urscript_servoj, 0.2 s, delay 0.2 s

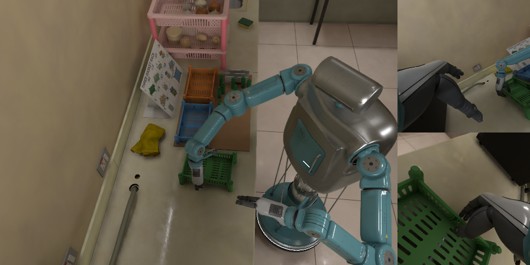R joints 77 13 -84 44 89 -64 -34, 577 -117 61, -16 -26 -95, 44 84 -30, 28, tips 15 25 125, 21 68 126, 4 68 126. L joints 58 58 -24 114 89 -62 17, 482 202 394, 18 -51 -84, -79 44 -44, 96, tips 15 12 123, 21 -106 124, 4 -106 125. Torso joints 416. Base. Camera 749 546 1418, -16 -56 -81, -93 35 -6
servoj([1.3375, 0.2307, -1.4690, 0.7753, 1.5578, -1.1200, -0.5911]) # right
rq_move(180) # right
set_thumb([0.015, 0.025, 0.125]) # right
set_index([0.021, 0.068, 0.126]) # right
set_middle([0.004, 0.068, 0.126]) # right
servoj([1.0054, 1.0139, -0.4262, 1.9881, 1.5584, -1.0834, 0.3024]) # left
rq_move(0) # left
set_thumb([0.015, 0.012, 0.123]) # left
set_index([0.021, -0.106, 0.124]) # left
set_middle([0.004, -0.106, 0.125]) # left
set_torso([0.416])
set_base([0.000, 0.000, 0.0000])

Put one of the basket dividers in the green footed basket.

servoj([1.4037, 0.2994, -1.5217, 0.9009, 1.6006, -1.1323, -0.5051]) # right
rq_move(179) # right
set_thumb([0.015, 0.024, 0.125]) # right
set_middle([0.004, 0.069, 0.126]) # right
servoj([1.0087, 1.0134, -0.4265, 1.9887, 1.5581, -1.0855, 0.3048]) # left
